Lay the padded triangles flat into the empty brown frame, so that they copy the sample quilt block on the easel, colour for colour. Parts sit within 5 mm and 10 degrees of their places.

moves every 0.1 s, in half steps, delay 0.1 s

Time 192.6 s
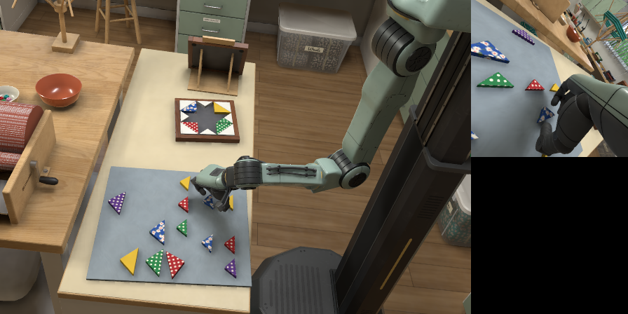C543 R514782500513598516424500565027t522524629i522588631m508553589r487549580e611741507

R498502500500500500500
hold
hold
R494510503
R489522505
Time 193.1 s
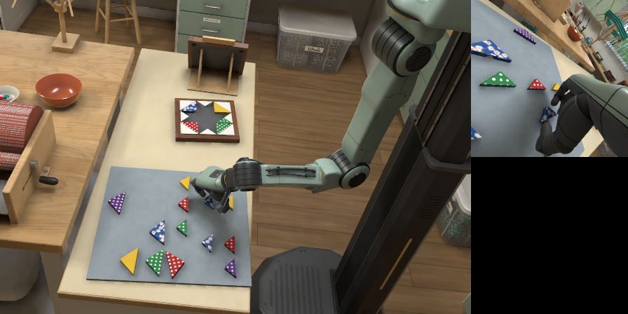C543 R514782500513598516424500565027t522524629i522588631m508553589r487549580e611741507

R493522505
R498516502
R500508500
R500502500
hold
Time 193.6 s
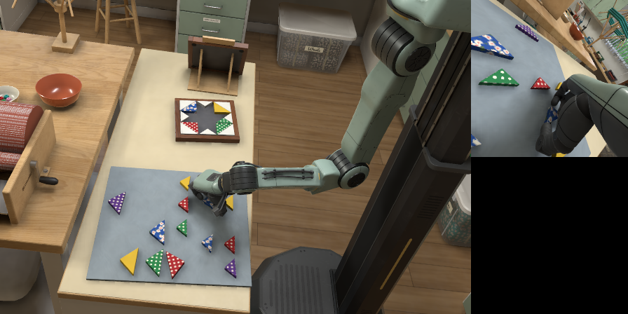C543 R513787501513598516424500565027t522524629i522588631m508553589r487549580e610741507

Rt500503500i501496499
Rt500505500i501495500
Ri501495500
Rt500502500i500498500
Rt500500499i500498499m500500499r500500499
Rt500501499i500497498m500500496r500500496
Rt500503499i500496499
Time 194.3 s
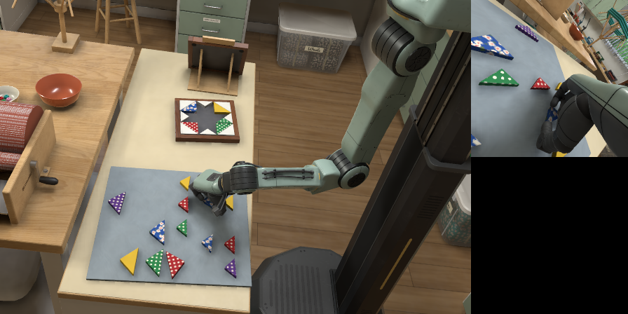C543 R513787501513598516424500565023t522527629i523584630m508553589r487549579e610741507

Rm500500496r500500496
Rm500500496r500500497
Rm500500496r500501497
Rm500500497r500501497
R500498500
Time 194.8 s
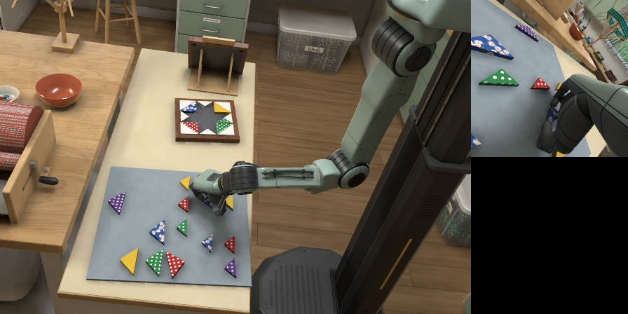C543 R513787501513598516424500565022t522527629i522584631m508553582r487549573e610741507

R500492500
R500478500
R500464500
R499460510500496500500
R497462525500490498500
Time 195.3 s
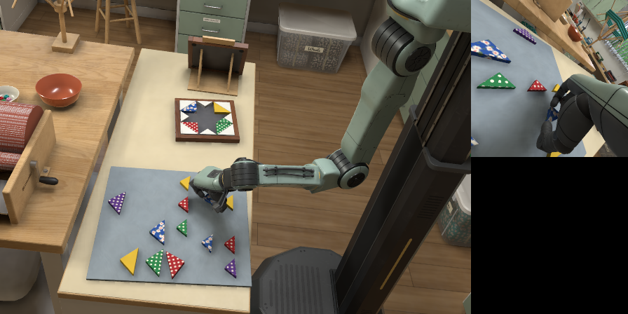C543 R513781501513598516424500565022t522527629i522584631m508553581r487550571e610740507

R491472545500480498500
R486486572500470500500
R488496586500464502500
R490500586500464502500
R487500582502466502500
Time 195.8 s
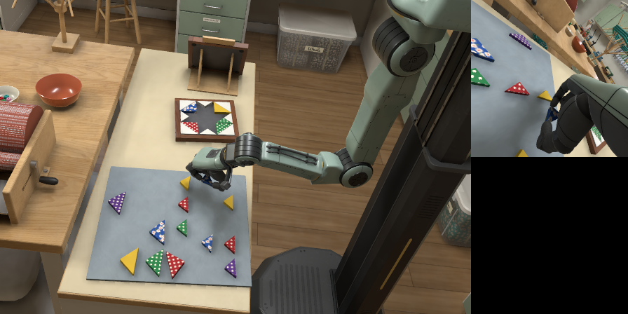C543 R510776519510598518410501543022t522527629i522584631m508553581r487550571e616741509

R487500580502466502500
R487502582502466502500
R487502582500466502500
R488500584500466502500
R486498586502466502500
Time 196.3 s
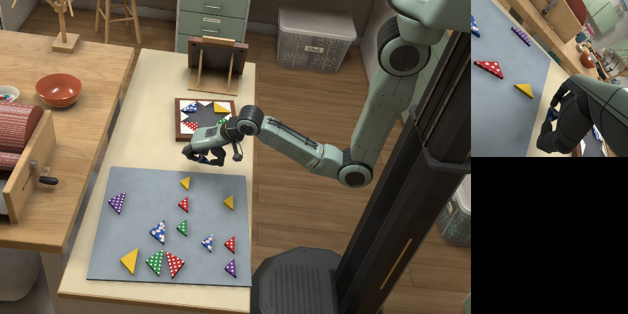C543 R506776541503598520401500511022t522527629i522584631m508553581r487550571e614741509

R486500588502464500500
R485500592500462500500
R485500600500460500500
R484500607502456500500
R483500611502454500500
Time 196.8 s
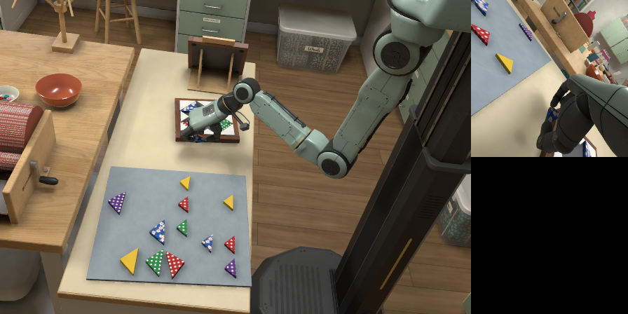C543 R501776568495598520403500474022t522527629i522584631m508553581r487550571e598738522

R484500607500456500500
R485500596500460500500
R486500588502464500500
R487504578502468500500
R490508568500472500500
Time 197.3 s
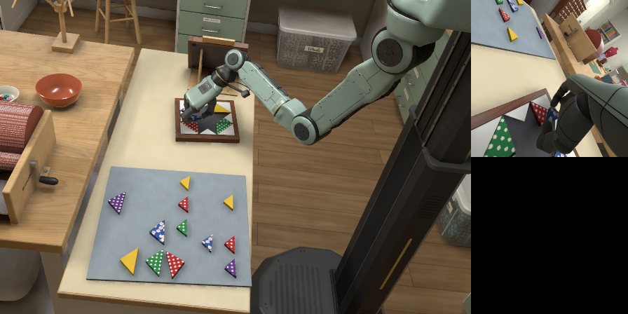C543 R496777595487598517421500439022t522527629i522584631m508553581r487550571e581727547

R491510557500476500500
R493512541502484500500
R497512525502490500500
R499508510
hold
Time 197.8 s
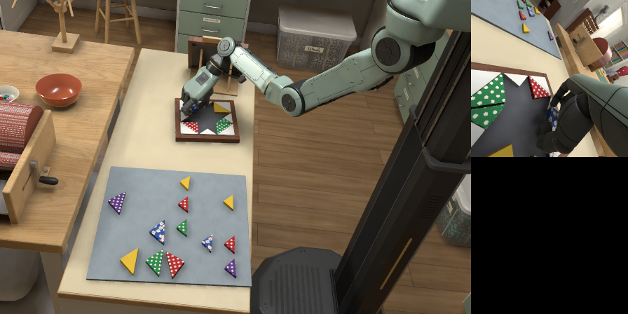C543 R494780607484598514433500426022t522527629i522584631m508553581r487550571e574718559

R500500500
hold
hold
R500504498
R500508498
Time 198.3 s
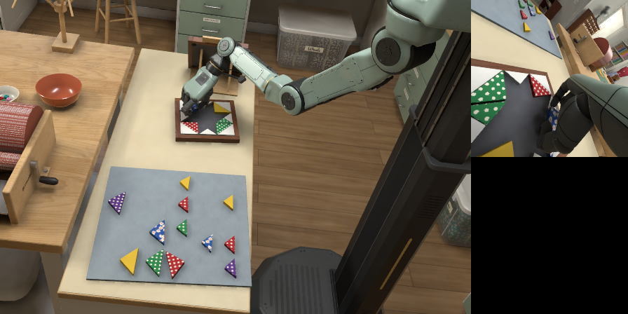C543 R494781607484598514433500426022t522527629i522584631m508553581r487550571e574718558

R500510498
R500508500
R500508500
R498508500
R496504500
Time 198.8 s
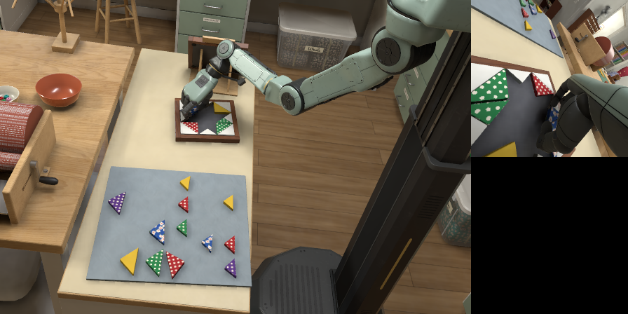C543 R494783606484598514433500426022t522527629i522584631m508553581r487550571e574718558

R494500501
R494500501
R496500500
R498500502
hold
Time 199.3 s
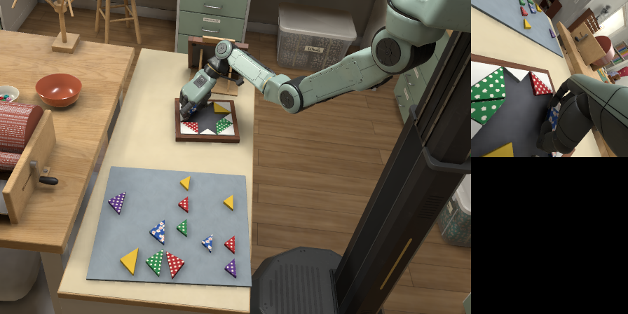C543 R493783607484598514433500426022t522527629i522584631m508553581r487550571e573717559

R500500500
hold
Rt500502500i501497499m500500499
Rt500501500i500499500
Rt500499500i500501500m500500501
Rm500500501
Rt500499500i500502500
